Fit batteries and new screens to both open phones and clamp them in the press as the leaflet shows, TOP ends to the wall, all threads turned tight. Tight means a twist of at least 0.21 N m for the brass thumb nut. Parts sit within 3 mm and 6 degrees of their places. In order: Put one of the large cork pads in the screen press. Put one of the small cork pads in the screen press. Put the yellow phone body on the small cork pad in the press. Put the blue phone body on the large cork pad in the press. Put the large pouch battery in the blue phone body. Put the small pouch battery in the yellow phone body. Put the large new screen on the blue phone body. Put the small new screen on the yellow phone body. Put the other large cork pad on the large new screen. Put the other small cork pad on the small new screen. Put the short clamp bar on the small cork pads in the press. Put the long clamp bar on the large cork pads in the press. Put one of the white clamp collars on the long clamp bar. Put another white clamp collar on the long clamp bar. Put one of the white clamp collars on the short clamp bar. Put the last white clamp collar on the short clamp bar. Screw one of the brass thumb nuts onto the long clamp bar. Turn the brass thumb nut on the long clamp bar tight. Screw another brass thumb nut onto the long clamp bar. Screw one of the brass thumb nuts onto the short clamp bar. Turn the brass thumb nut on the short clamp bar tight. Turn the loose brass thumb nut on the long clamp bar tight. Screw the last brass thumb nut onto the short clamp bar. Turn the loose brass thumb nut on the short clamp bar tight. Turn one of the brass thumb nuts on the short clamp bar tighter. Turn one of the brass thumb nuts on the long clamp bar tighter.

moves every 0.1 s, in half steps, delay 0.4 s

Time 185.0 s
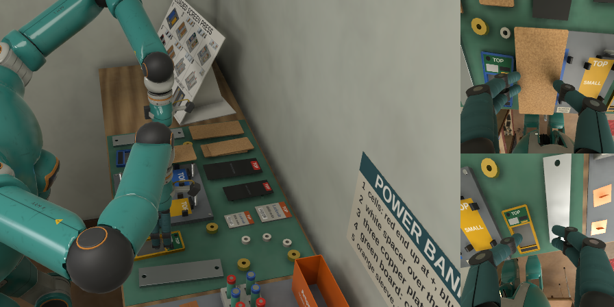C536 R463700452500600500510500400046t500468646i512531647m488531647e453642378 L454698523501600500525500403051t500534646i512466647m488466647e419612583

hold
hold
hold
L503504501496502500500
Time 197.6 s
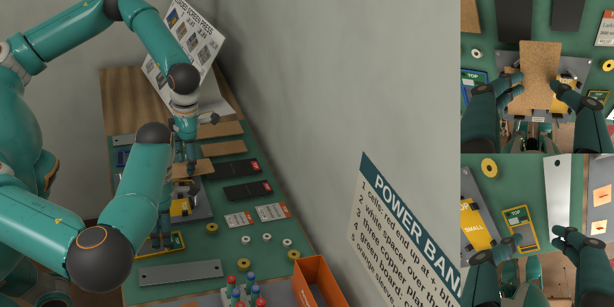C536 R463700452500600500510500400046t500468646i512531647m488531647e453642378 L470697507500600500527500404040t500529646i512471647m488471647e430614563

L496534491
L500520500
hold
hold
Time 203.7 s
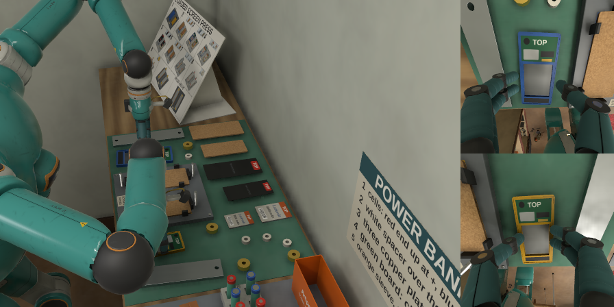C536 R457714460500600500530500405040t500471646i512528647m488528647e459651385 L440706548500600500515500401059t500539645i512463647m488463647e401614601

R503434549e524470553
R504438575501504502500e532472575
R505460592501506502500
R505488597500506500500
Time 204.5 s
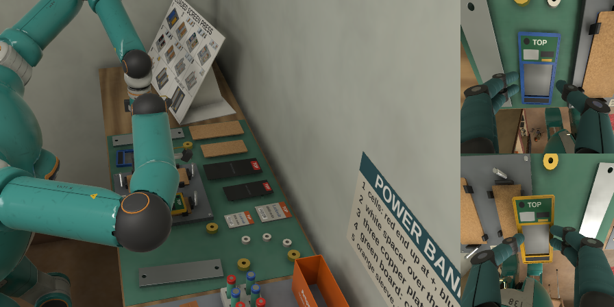C536 R458696479499600500527500404040t500471646i512528647m488528647e467644407 L440706548500600500515500401059t500539645i512463647m488463647e401614601

R503514501
R500504500502500499500
hold
hold
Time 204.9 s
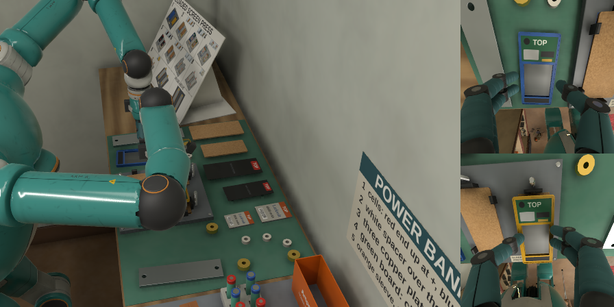C536 R458703489499600499525499403040t500471646i512528647m488528647e469648415 L440706548500600500515500401059t500539645i512463647m488463647e401614601

R502510499494498501500
R504518498489498501500
R503516501
R501508502
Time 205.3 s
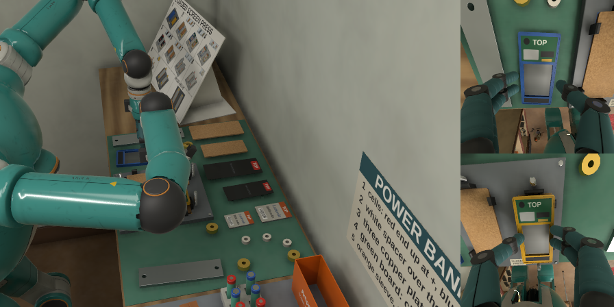C536 R458704489500600500525500403040t500471646i512528647m488528647e469649415 L440706548500600500515500401059t500539645i512463647m488463647e400614601

R501504502
hold
R501502502502500499500
R500504500506500499500
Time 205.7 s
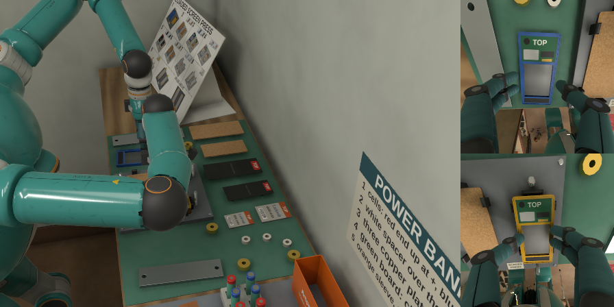C536 R459707489499600495526496403040t500471646i512528647m488528647e469650417 L440706548500600500515500401059t500539645i512463647m488463647e400614601

R498506496506500499500
R498504496504500500500
hold
R500500500
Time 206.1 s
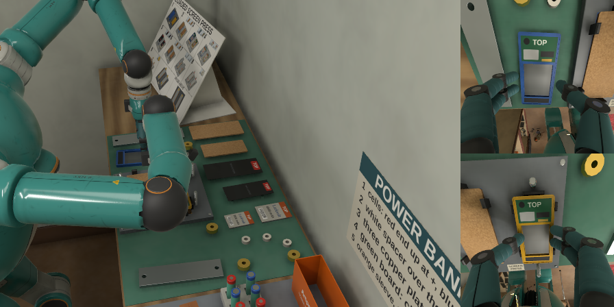C536 R459708490500600496526497403040t500471645i512528647m488528647e469651416 L440706548500600500515500401059t500539645i512463647m488463647e400614601

hold
hold
R500506500501500497500 L497510499
R500512500 L496520500500498500500
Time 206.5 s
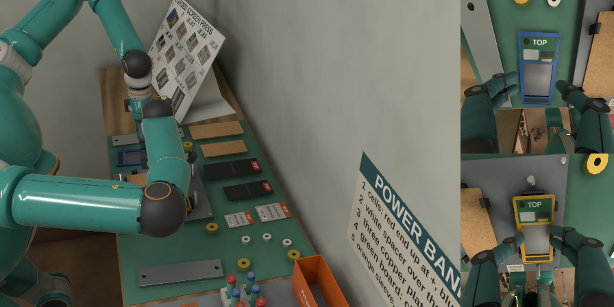C536 R459709489500600499526500403040t500471645i512528647m488528647e469651415 L440706548500600500515500401059t500539645i512463647m488463647e400614601

R500510500499500498500t500508498i500494498m500494498 L497526499
Rt500501499i500500499m500500499 L500528500
Rt500496500i500503500m500503500 L498524501
R500496500t500495500i500504500m500504500 L498516501t500496500i500504500m500504500
R502484499500502500500 L500508500t500495500i500505500m500505500
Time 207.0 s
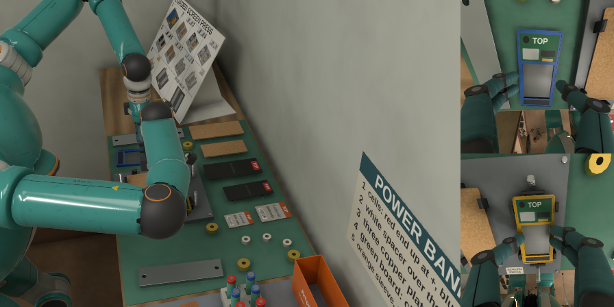C536 R459711489501600500526499403040t500471645i512528647m488528647e469652415 L440710548500600500515500401059t500539645i512463647m488463647e402616601

R506472499500508500500t500498500 L500504500t500495500i500505500m500505500
R518462501500526500500 Lt500495500i500505500m500505500
R534458502500544500500 Lt500495500i500505500m500505500
R549466502501564502500t500504500i500497500m500497500 Lt500499500i500505500m500501500
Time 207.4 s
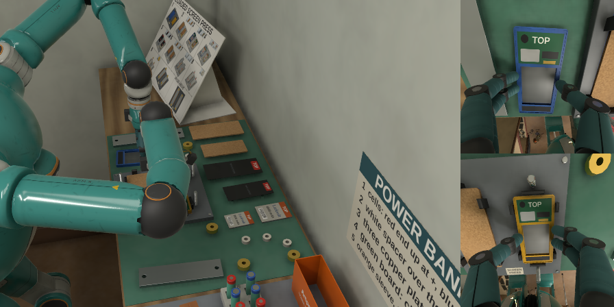C536 R459709489501600499525499403047t500467645i512531647m488531647e469651415 L439713548500600500516500401054t500536646i512464647m488465647e403617601

R558474502501578502500t500502500i500498500m500498500 Lt500497499i500503499m500503499
R562484500500584500500t500504500i500497500m500497500 Lt500492498i500506499m500506499
R564492501500586500500t500499500i500500501m500499500e500486504 Lt500488497i500509498m500509498
R564496501500586500500t500499500i500501500m500501500 L500500500m500510498
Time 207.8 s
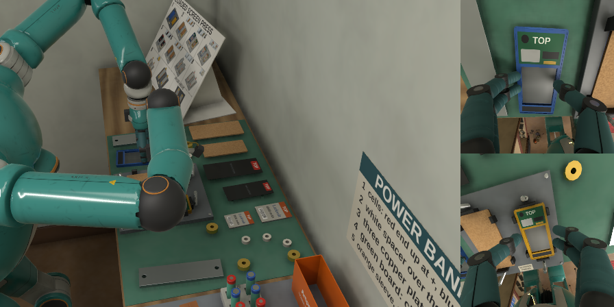C536 R466701490501600499493499400048t500467645i512532647m488532647e469647415 L439713548500600500516500401051t500534646i512466647m488466647e403617601

R564498501500586500500t500499500i500501500m500501500 L500496500
R563500502500586500500 L502486499
R563500502499584498500 L503472497499498498500
R563500502499586498500 L506454484e493472490
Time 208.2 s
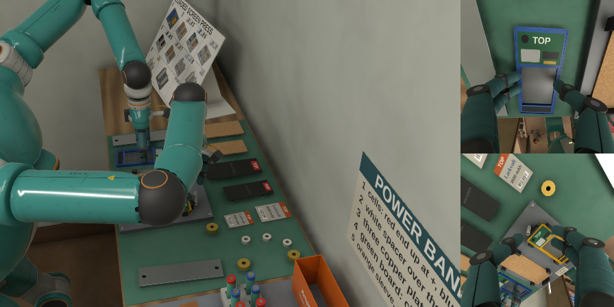C536 R480699490500600499433499425044t500469645i512530647m488530647e469645416 L439713548500600500516501401051t500534646i512466647m488466647e403617601

R563500502502586499500 L514438467500498500500
R564500501502586499500 L528436441501494502500
R564502499500586500500 L538448419501492502500
R563502502500584500500 L542470406500492500500e563476422
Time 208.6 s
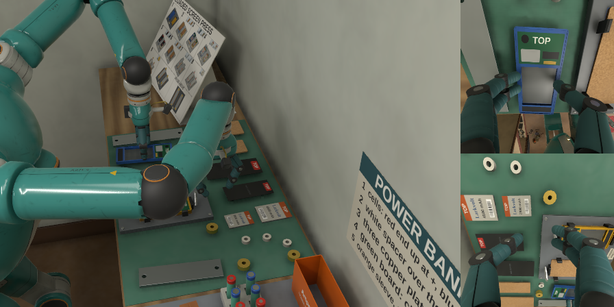C536 R494699490499600499402499482045t500468645i512531647m488530647e469645420 L440707546500600500517500401051t500534646i512466647m488466647e402614600

R563504502499584498500 L542492404500492500500e565486417
R562510500499584498500 L532516426500494500500e555502433
R560518501500584500500 L520536453497496499500
R554526502499572498500 L508540479
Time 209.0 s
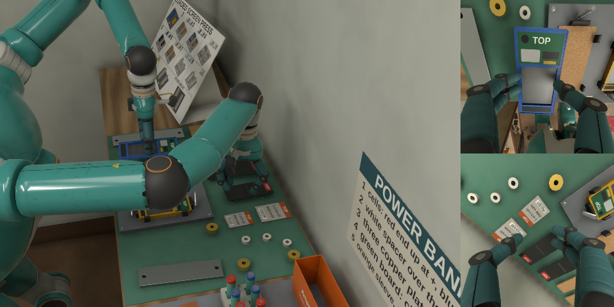C536 R509699491499600500412499547045t500468645i512531647m488530647e470645427 L448696530500600501522501402051t500534646i512466647m488466647e412608588

R541534503499556498500 L502536495
R525534502500536500500 L498520501500500500500
R511530499500516500500
R504516498
